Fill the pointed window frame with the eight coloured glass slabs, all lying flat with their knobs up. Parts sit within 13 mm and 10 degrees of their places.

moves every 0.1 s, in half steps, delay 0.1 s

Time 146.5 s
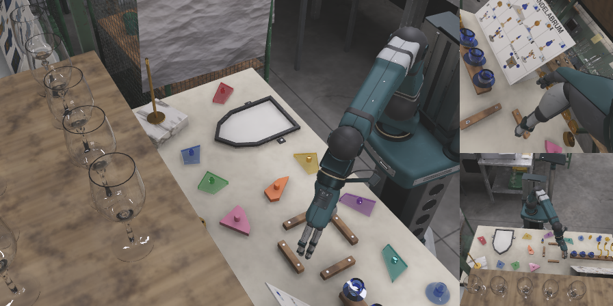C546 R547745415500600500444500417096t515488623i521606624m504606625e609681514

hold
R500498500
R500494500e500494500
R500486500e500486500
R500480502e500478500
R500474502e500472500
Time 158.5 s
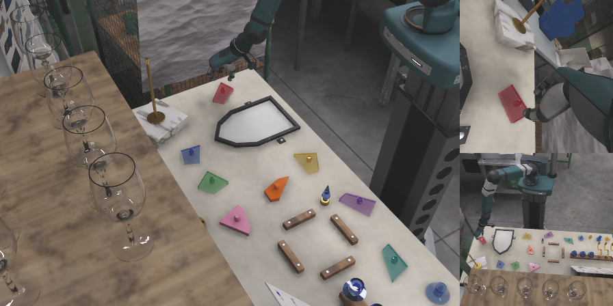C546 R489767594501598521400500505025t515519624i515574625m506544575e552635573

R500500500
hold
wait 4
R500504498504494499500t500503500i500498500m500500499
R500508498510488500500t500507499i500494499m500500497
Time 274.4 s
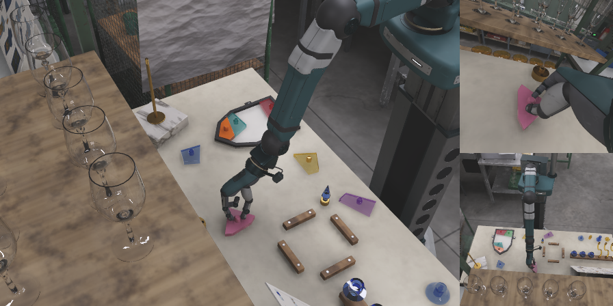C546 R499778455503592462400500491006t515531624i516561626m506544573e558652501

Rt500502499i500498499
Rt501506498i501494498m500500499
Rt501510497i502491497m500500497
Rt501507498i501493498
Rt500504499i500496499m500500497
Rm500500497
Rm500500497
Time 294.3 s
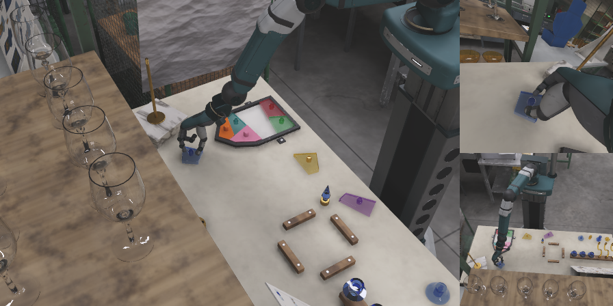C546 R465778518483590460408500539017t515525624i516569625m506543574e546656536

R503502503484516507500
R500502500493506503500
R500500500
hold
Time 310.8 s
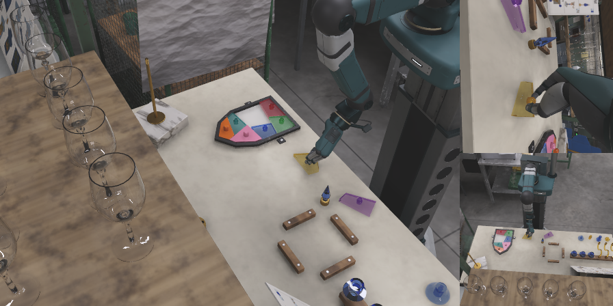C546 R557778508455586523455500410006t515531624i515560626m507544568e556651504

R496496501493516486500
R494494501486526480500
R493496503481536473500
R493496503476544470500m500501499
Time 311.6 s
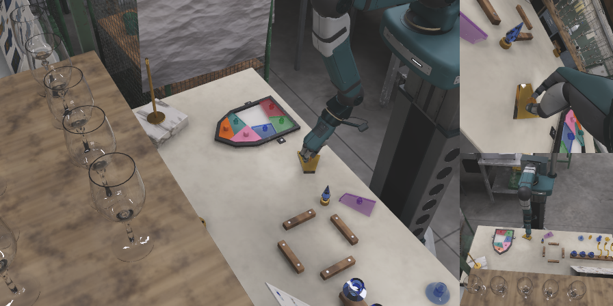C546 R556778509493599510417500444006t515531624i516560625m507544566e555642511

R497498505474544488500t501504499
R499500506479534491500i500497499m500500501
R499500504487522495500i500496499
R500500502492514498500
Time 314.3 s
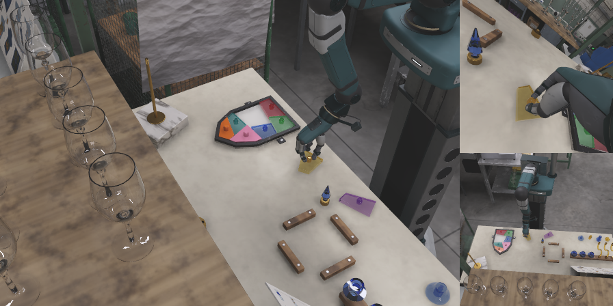C546 R556779509503599490403500474005t515531624i516559626m506544572e553644513

Ri502489497m500500497
Rm500500497
Rm500500497
hold
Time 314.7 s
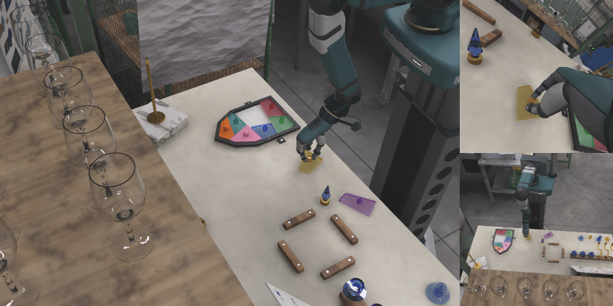C546 R556779509503599490403500474005t515531624i516559626m506544568e553644513

R500496500m500500497
R500488500
R500478500t501512497m500500497
R497468503500502500500
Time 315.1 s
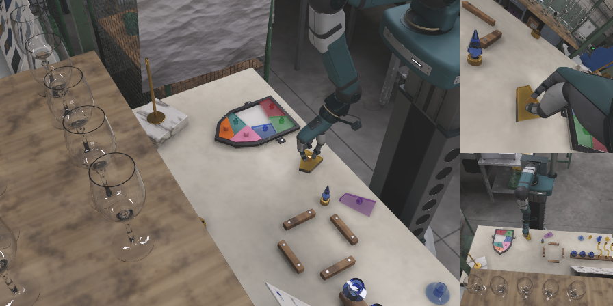C546 R556776509503599490403500474005t515531624i516559626m506544565e553641513

R483448521500510500500m500501498
R466436542500518500500
R443440573500530500500
R425458598500538500500
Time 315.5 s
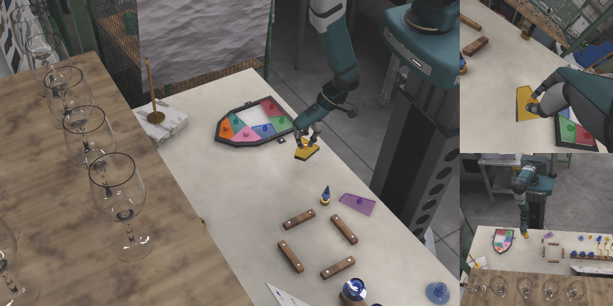C546 R549765517501599489401500486006t515531624i516559626m506545564e553628524

R416476612500540500500
R410490617500540500500
R410502619500536500500
R414514618500534500500
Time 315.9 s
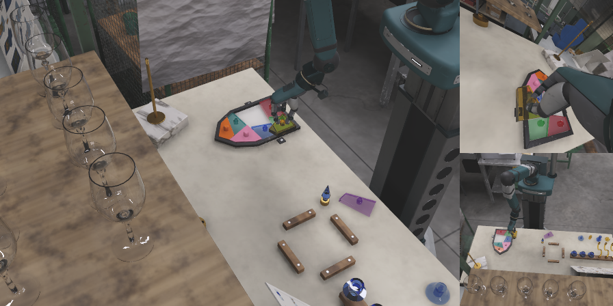C546 R532763539499599488401500514006t515531624i516559626m506545564e552623545

R426526604500528500500
R438532586502520500500
R458530560502512500500
R478522536502508502500t502511497m500500499
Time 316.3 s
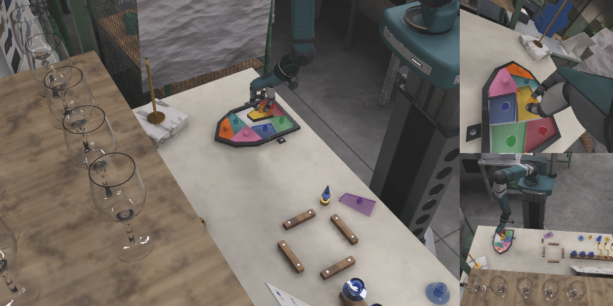C546 R519768556497599489404501529006t515531624i516559626m506545564e551628557

R492512519
R496504509
hold
hold
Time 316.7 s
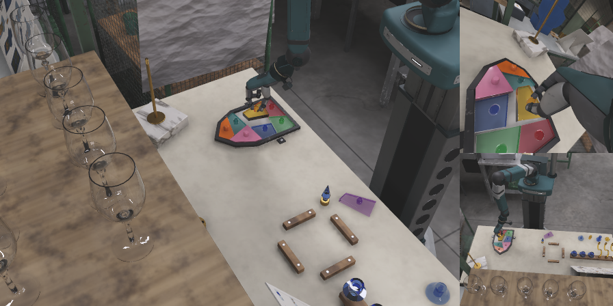C546 R517770559496599489405500530006t516531624i516559626m506545563e551630559

hold
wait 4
R500504500
R500508500
R500510500
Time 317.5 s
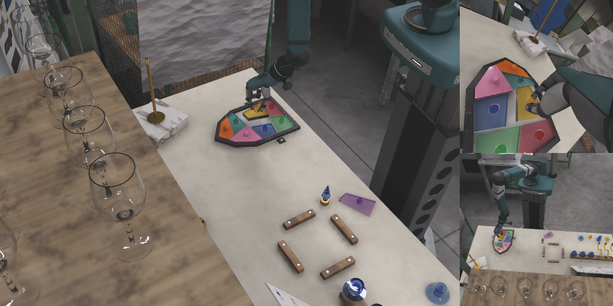C546 R517771559496599489405500530006t516531624i516559626m506545563e550631559

R500510500
R500512500
R500514500
R500514498
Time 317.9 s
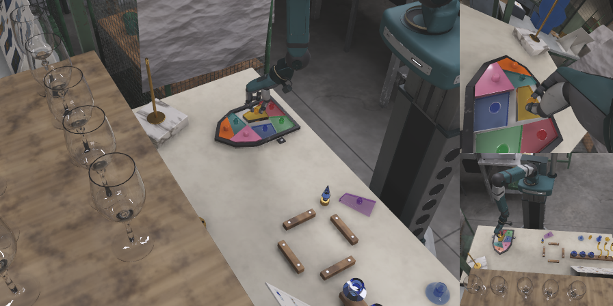C546 R517774559496599489405500530006t516531624i516559626m506545563e549634559

R500514498
R500510500
R500508500
R500506500
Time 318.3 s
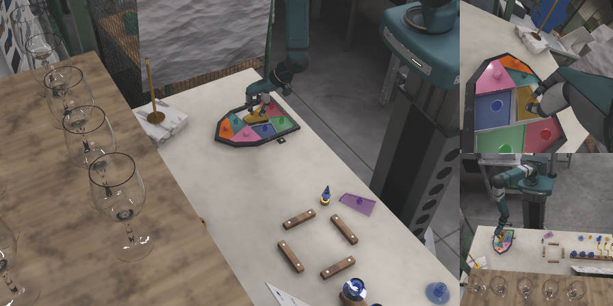C546 R517776559496599489405500530006t516531624i516559626m506545563e549636559

R500504500
R502502498
R503500495t503511497
R504500493
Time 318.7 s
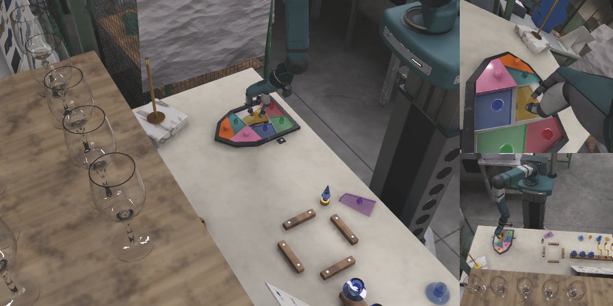C546 R518777558496599489405500530006t516531624i516559626m506545563e549637559

R504500493500498500500
R506500493
R506498493
R504498493500498500500
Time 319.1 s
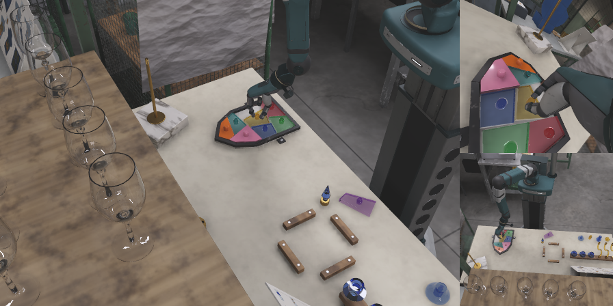C546 R519777557496599489404500529006t517531624i516559626m506545563e548637558

R504500493
hold
hold
hold
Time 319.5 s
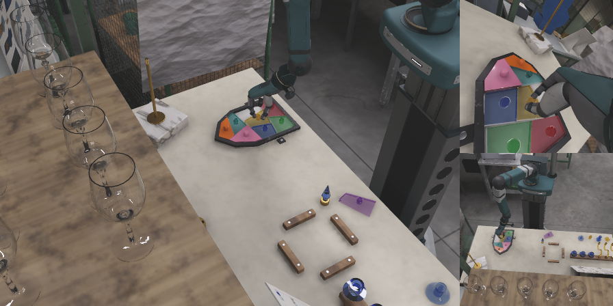C546 R519777556496599489404500529006t517531624i516559626m506545563e548637558

R500498498502496498500
R498498498505492497500
R498498498505492497500
R500498498504492499500
R500500500504494499500t500512496
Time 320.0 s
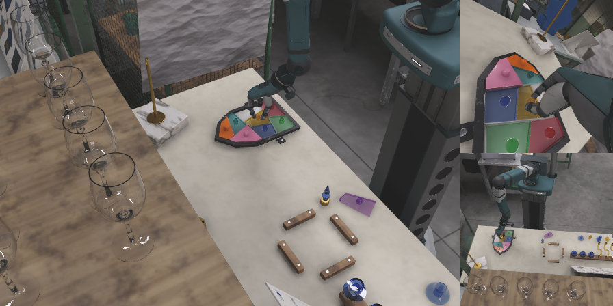C546 R519777556498600492403500524006t517531624i516559626m506545563e548636557

R500500500
hold
hold
R500500500t500506499i500495499
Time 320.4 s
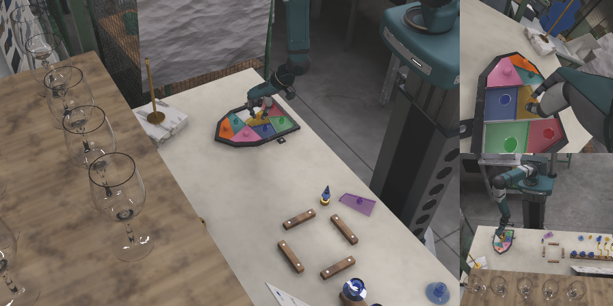C546 R519777556499600493402500522006t517531624i516559626m506545563e548636557

Rt501500500i500499500
Rt500498500i500502500
Rt500496500i500504500
Rt500496500i500504500
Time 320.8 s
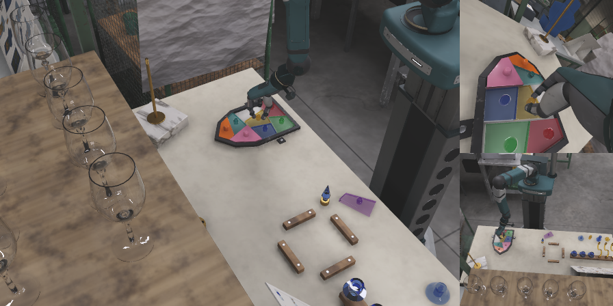C546 R519777556499600493402500522009t517529624i516561626m506545563e548636557

Ri500503500
Rt501501500
Rt500502500
Ri500503500m500500502
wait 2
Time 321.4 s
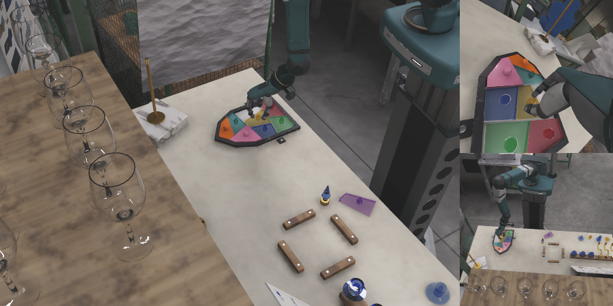C546 R519777556499600493402500522012t517528625i516566626m506545564e548636557

hold
R500492498500498500500t499496500i499503499m500500502
R502476498m500497505
R516462483502494500500t499497500m500498505
R540454458504484499500m500500503
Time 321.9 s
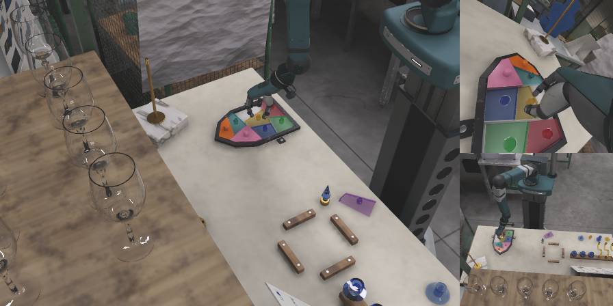C546 R519774556499600493402500521016t516525625i515569625m506543568e550632556

R569458431506472499500i500499500m500500502
R592468416508464500500i500499500m500500502
R606480409510460500500m500499503
R611484406510456500500m500500502
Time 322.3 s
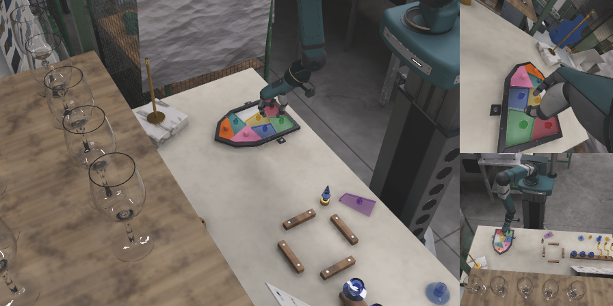C546 R534766542499600499400499501016t516525625i515569625m506543571e551626544

R610490402510450500500m500500502
R607492395510444500500m500501502
R601498387510438502500
R594502382509434504500
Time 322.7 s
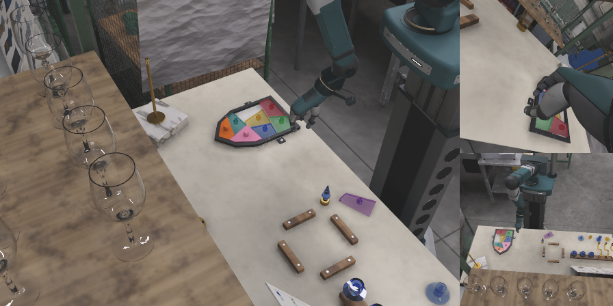C546 R556763523498600506406500465016t516525625i515569625m506543573e554628521

R585506376507430504500
R578508370507428506500
R573512367507430508500
R569516364504432509500
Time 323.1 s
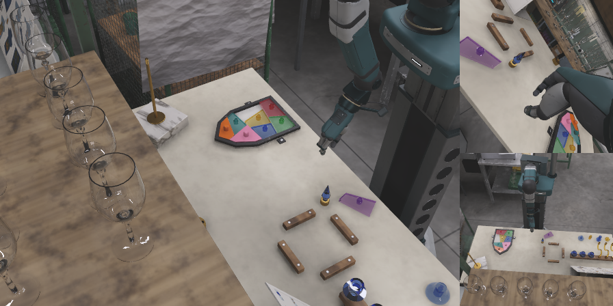C546 R572765499489599510434500425016t516525625i515569625m506543574e569630494

R566518369505438507500
R563518381503448507500
R556516406501462504500
R543514438500476502500
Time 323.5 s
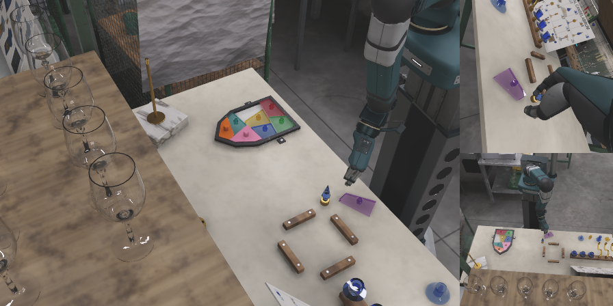C546 R583768474480598507469501405016t516525625i515569625m506543574e587630478

R526510465498486500500
R514506485
hold
hold
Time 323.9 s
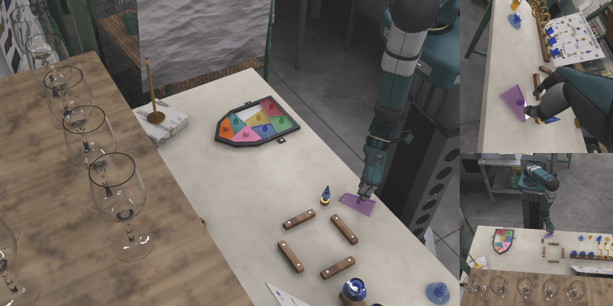C546 R587770468479598505477500403016t516525625i515569625m506543574e591632475

R502500498500500500500
hold
hold
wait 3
R500502500502496502500
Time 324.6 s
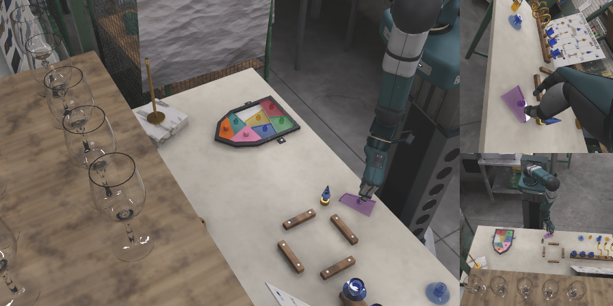C546 R588770467479598505478500403016t516525625i515569625m506543574e591632475

R500504500501490506500
R502508500501482513500
R504512501502474519500
R505518503502466527500
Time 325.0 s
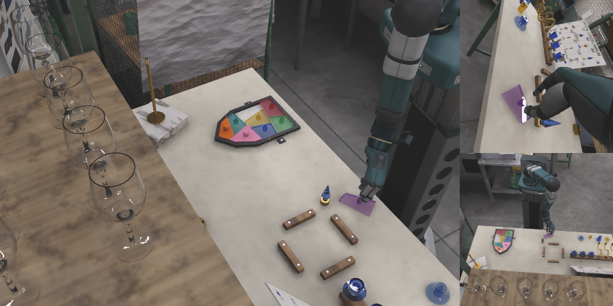C546 R588771467470595503489500401016t516525625i515569625m506543574e592635474

R506522501501462533500
R505524503499466533500
R505524503498472528500
R503522503498484518500
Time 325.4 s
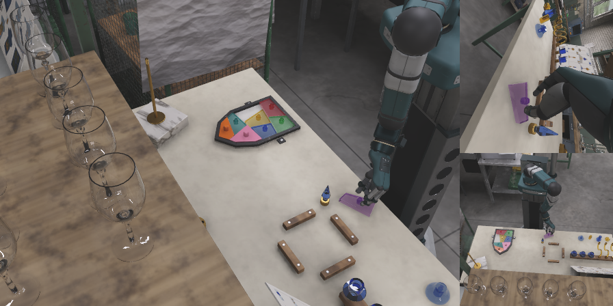C546 R588776467450587494513500401016t516525625i515569625m506543574e593645471

R502520500498492508500t500501500
R502514500t500505499i500496499
R500508500t500505500i500496500
R500502500i500496500
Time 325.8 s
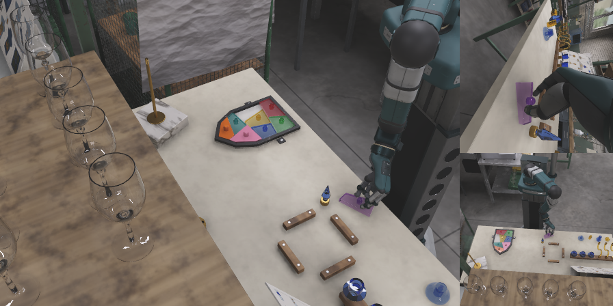C546 R588779467447585492517500401012t516528624i515567625m506543574e593650470

Rt500503500i500497500
Rt500504500i500496500
Rt500504500i500496500
Rt500499500i500496500
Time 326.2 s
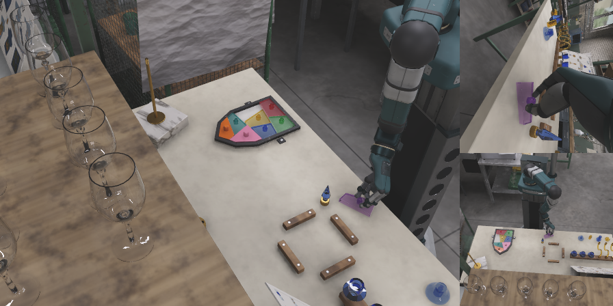C546 R588779467447585492516500401007t515531625i516563625m506543574e593650470

Ri500496500
Rt500504499i500498499
Rt501509498i501495498m500500498
Rt501513497i501492497m500500497
Rt501511497
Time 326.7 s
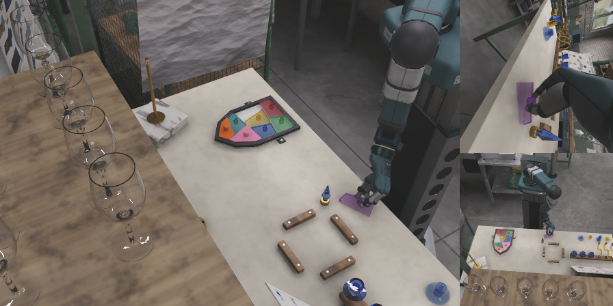C546 R588779467447585492516500401005t515532624i516561625m506543573e593650470

Ri501491497m500500497
Rm500500497
Rm500500497
R500498500m500500497
R500496500501504496500
R498496500500508492500m500500497
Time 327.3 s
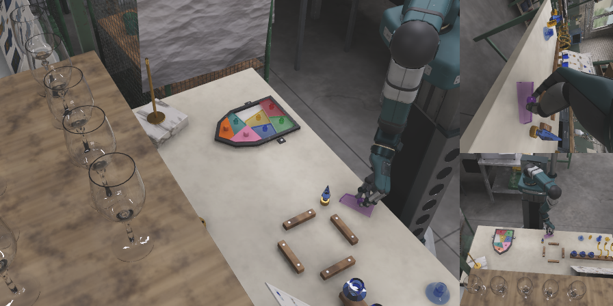C546 R588779467448585492516500401004t515533624i516561625m506544568e593649470

R496496499502518482500
R495496497502526474500m500500497
R493494496500538465500
R492496498497548458500
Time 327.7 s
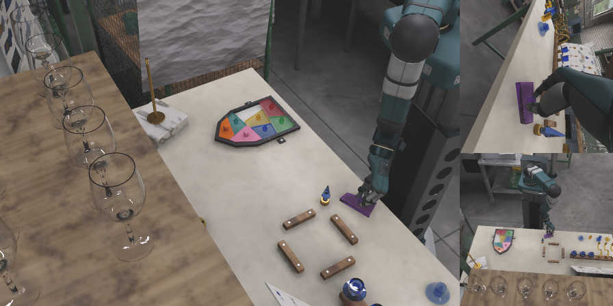C546 R588778467460592499502500400004t515533624i516561625m507544564e592644472

R492496500495554458500m500501499
R492496500491556459500
R493498503486558462500
R493498503485554466500
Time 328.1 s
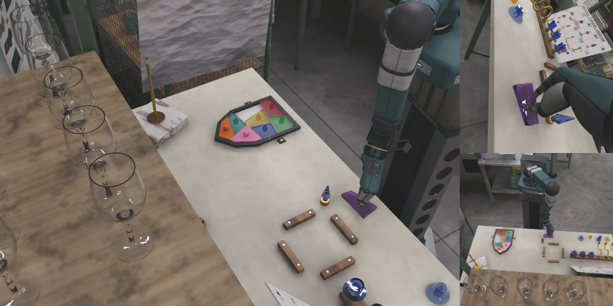C546 R588778467490599504463500407005t515533624i515561625m507544563e589640474

R495500503486546472500
R495500503486536480500
R497500503489526487500
R497500503493516492500
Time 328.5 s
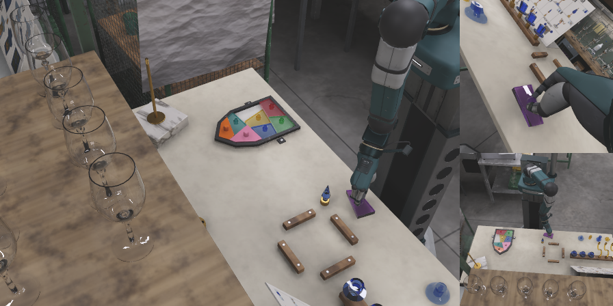C546 R587778467508600494437500423005t515533624i515561625m507545563e586641475

hold
hold
R500500500500500500500
hold
